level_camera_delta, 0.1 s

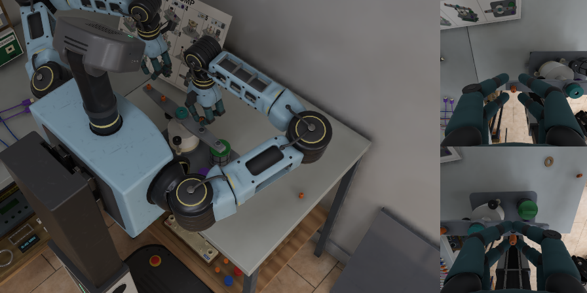R -42 977 815, 0 100 0, 72 0 -70, 0, tips 18 -8 128, 19 5 126, -19 9 130, -19 -12 130. L -189 970 983, 0 100 0, 72 0 -69, 14, tips 19 15 131, 19 -15 131, -19 -15 131, -19 15 131. Base. Camera 1230, 0 81 59, 100 0 0

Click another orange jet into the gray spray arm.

R499500501500500500500t500522486i500471477m500462471r500539472 L500501501t500500500i500501500m500500500r500500500 B500500501
